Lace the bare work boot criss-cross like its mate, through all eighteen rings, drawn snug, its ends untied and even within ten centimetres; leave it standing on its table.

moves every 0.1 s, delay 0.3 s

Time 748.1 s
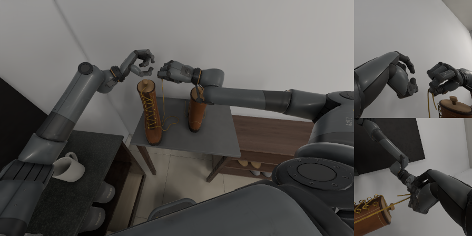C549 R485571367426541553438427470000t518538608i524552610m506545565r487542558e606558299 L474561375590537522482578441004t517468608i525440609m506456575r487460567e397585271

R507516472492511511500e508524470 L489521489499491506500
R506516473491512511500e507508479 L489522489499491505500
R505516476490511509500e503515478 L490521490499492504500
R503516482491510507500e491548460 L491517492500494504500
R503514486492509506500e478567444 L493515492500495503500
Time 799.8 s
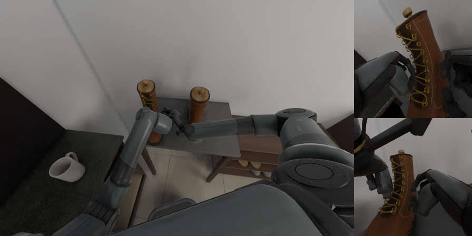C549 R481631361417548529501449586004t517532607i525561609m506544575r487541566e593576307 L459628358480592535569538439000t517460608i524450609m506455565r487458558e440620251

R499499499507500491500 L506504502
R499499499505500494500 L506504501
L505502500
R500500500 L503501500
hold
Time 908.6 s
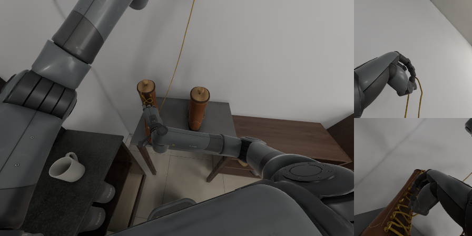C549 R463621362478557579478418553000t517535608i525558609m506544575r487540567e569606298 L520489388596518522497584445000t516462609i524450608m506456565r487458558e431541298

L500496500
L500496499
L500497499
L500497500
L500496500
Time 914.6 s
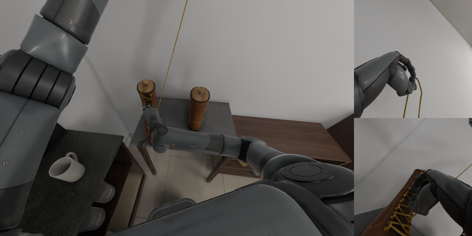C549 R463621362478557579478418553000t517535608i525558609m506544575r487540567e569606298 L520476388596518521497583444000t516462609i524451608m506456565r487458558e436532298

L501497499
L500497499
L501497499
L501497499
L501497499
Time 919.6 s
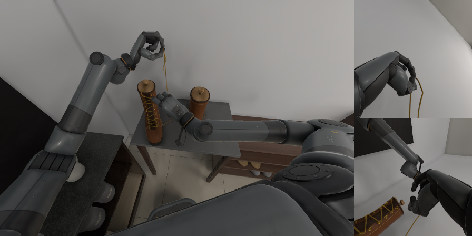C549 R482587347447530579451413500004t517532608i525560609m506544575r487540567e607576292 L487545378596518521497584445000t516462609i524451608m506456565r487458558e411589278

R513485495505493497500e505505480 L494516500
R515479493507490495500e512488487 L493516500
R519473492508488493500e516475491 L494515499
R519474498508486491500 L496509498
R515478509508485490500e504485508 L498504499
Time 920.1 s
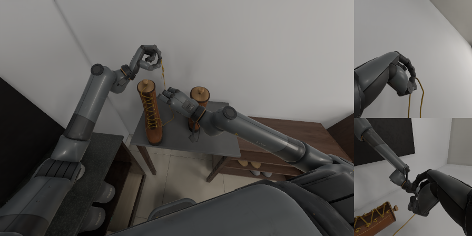C549 R489579343439528574446417486004t517532608i525560609m506544575r487540567e611589271 L484555378596518522497584445000t516462609i524451608m506456565r487458558e412595275

R509484524507486490500e494497522
R505489535506486490500e485504534
R502491540506486489500e479505541
R500493540505487489500e476500544 L500500500
R496498534504490491500e478496539
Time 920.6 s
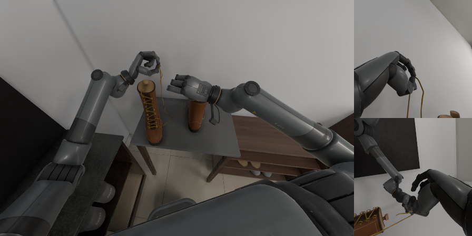C549 R496567345426529561440431460004t517532608i525560609m506544575r487540567e615580273 L482560378596518522497584445000t516462609i524451608m506456565r487458558e413597274

R492502527503493494500e480495531
R488506518501496496500e484498521
R486509511
R489508507
R493505504
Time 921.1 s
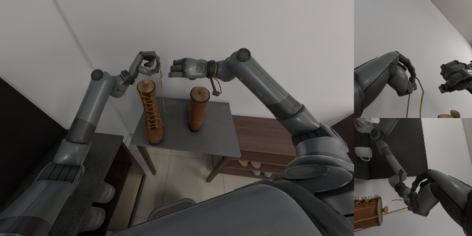C549 R495565364420537547441445441004t517532608i525560609m506544575r487540567e603581294 L482560378596518522497584445000t516462609i524451608m506456565r487458558e413597273

R497503501
R499500500
hold
hold
hold
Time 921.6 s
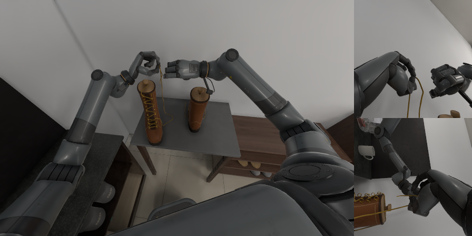C549 R490569368420538546440446441004t517532608i525560609m506544575r487540567e599582298 L482560378596518522497584445000t516462609i524451608m506456565r487458558e413597273

hold
hold
hold
hold
hold
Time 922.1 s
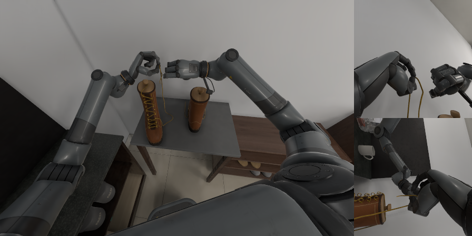C549 R490569368420538546440446441004t517532608i525560609m506544575r487540567e599582298 L482560378596518522497584445000t516462609i524451608m506456565r487458558e413597273

hold
hold
hold
hold
hold
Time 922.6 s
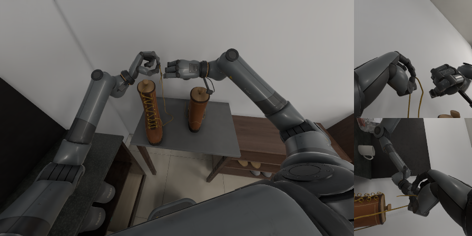C549 R490569368420538546440446441004t517532608i525560609m506544575r487540567e599582298 L482560378596518522497584445000t516462609i524451608m506456565r487458558e413597273

hold
hold
hold
R499500500499502502500
R497501500498504505500
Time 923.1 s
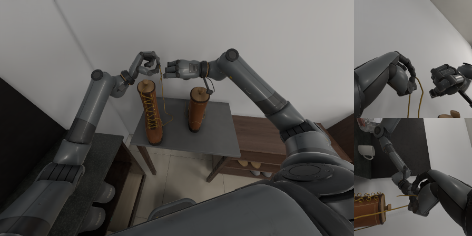C549 R490569368420538546440446441004t517532608i525560609m506544575r487540567e599582298 L482560378596518522497584445000t516462609i524451608m506456565r487458558e413597273

R494501499497507508500
R493501499496510510500
R492501500496510511500
R491502501496510510500e498513492
R489503504497507508500e496509498
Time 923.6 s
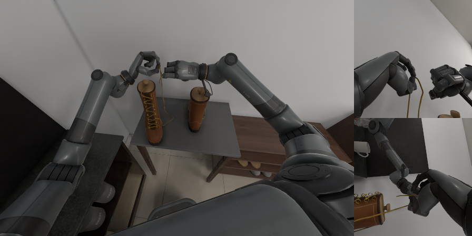C549 R489569368420534550441440446004t517532608i525560609m506544575r487540567e599585296 L482560378596518522497584445000t516462609i524451608m506456565r487458558e413597273

R489503505499504505500e493506502
R491502506e493504504
R494502504e494502504
R497502502e497501502
R499500501e499500501
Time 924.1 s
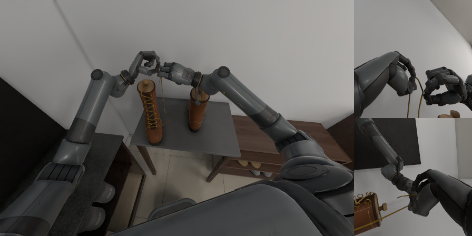C549 R484570370424525560444428458004t517532608i525560609m506544575r487540567e597590294 L482560378596518522497584445000t516462609i524451608m506456565r487458558e413597274

Re500500501
hold
hold
Rt501504500i500497500
Rt500506500i499495500
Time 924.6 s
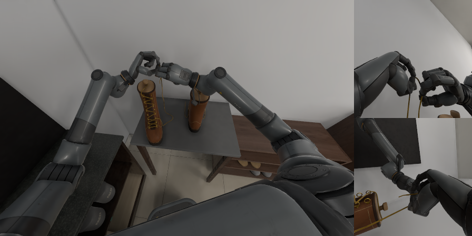C549 R482570371424525560444428459004t517532608i525560609m506544575r487540567e595591295 L482560378596518522497584445000t516462609i524451608m506456565r487458558e413597274

hold
Rt500504500i500495500
Rt500503500i499495500
Rt500503500i499495500
Rt500504500i499495499
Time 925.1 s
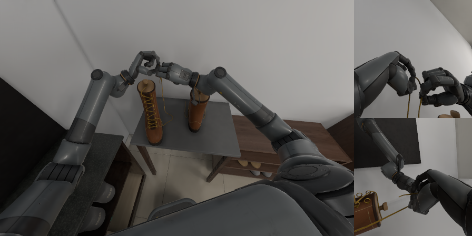C549 R482570371424525560444428459000t517537608i525556609m506544575r487540567e595591295 L482560378596518522497584445000t516462609i524451608m506456565r487458558e413597274

Rt500505499i499494498
Rt500506499
Rt501503498i500497498
Rt501505497i500495497m500500497r500500498
Rr500500497
Rm500500497
Rm500500497r500500497
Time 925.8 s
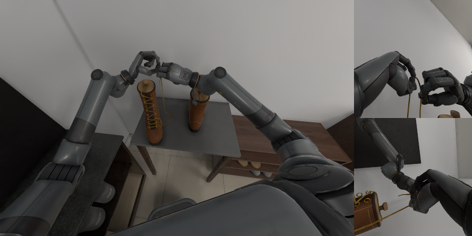C549 R482570371424525560444428459000t517539609i524551610m506544575r487540567e595591295 L482560378596518522497584445000t516462609i524451608m506456565r487458558e413597274

Rm500500497r500500497
R499499498m500500497
R498498496m500500497r500500497
R497497495m500500497
R497497495m500500497r500501498
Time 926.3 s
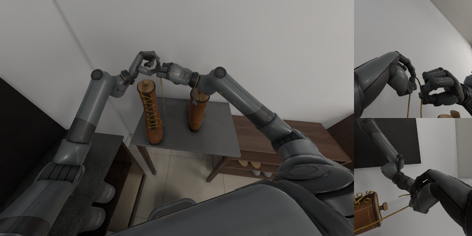C549 R482570371424525560444428459000t517540608i524550609m506544570r487540562e595591295 L482560378596518522497584445000t516462609i524451608m506456565r487458558e413597274

R498498496
R499499498r500501499
R500500499499500500500r500501499
Rr500501499
hold
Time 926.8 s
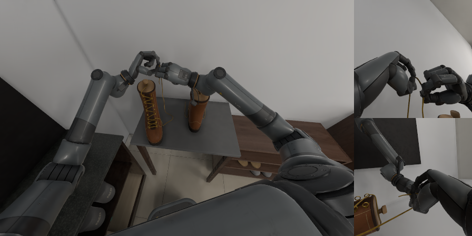C549 R481569369424525560444428459000t517540608i524550609m506544566r487541559e596590295 L482560378596518522497584445000t516462609i524451608m506456565r487458558e413597274

hold
Lt502494497i500502498r500500501
Lt502499498i500497500m500500504r500501504
Lt502504499i501491501m500500506r500501505
Lt502506499i501489501m500500506r500501506
Lm500500506r500501505
Lt500503500r500501504
Li500499500
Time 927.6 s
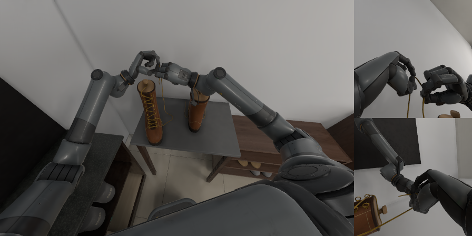C549 R481569369424526560444428459000t517540608i524550609m506544566r487542558e597589295 L482560378596518522497584445000t517462608i524448608m506456569r487459561e413597274

hold
hold
hold
L499500499500500501500
L496500499500500502500
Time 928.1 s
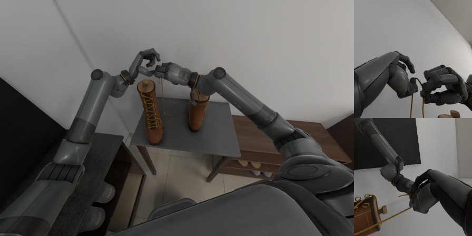C549 R481569369424526560444428459000t517540608i524550609m506544566r487542558e597589295 L482560378596518522497584445003t517468608i525440609m506456575r487460567e413597274

R500500499 L492500498499500506500
R499501497 L486500497497500511500
R499505489499500501500 L481502495496499513500
R499511478498499502500 L481505494496497513500
R499517468497499503500 L483509493496495511500
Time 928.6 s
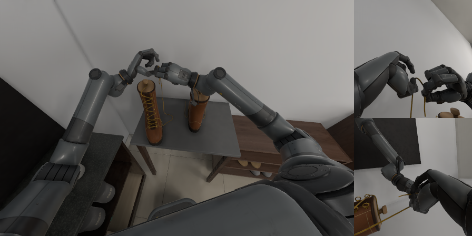C549 R481569369424526560444428459000t517540608i524550609m506544566r487542558e596589295 L480560377595522522493583445003t517468608i525440609m506456575r487460567e410596273

R499521461495500504500 L486512492496492507500e473486482
R499522459493501504500 L488516492497490504500
R498521460492501505500e507514468 L488518492498490502500
R498521466491502506500e503516468 L489518492500490500500
R498522474490503506500 L489518493501490499500
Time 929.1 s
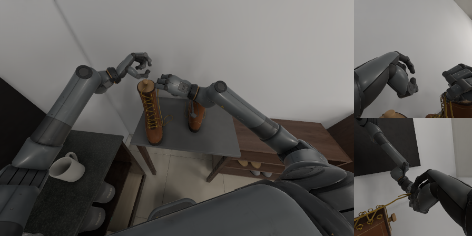C549 R480576356423525558447424463000t517540608i524550609m506544566r487542558e599595285 L471565374587543526481576437003t517468608i525440609m506456575r487460567e395587267

R498524481489504506500 L490519493501490499500
R498526487489505506500 L490519493502491499500
R499526491489506505500 L490519492502492498500
R499526495489507505500 L490519492502492498500
R499526496488508505500 L489518493502492498500
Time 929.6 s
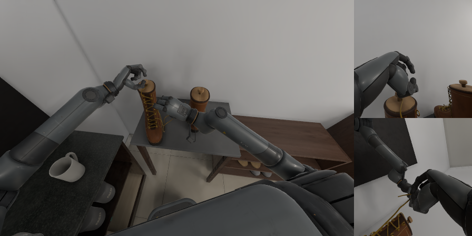C549 R479589339423527557455413480000t517540608i524550609m506544566r487542558e600604267 L464575371580543542493575435003t517468608i525440609m506456575r487460567e385583256

R499525496487509505500 L488519493502493498500
R499524496487510504500 L489519493502494498500
R499523496488511504500 L489519493502495498500
R499521497488511505500 L489519493502495498500
R499520498487512505500 L489520493502496498500
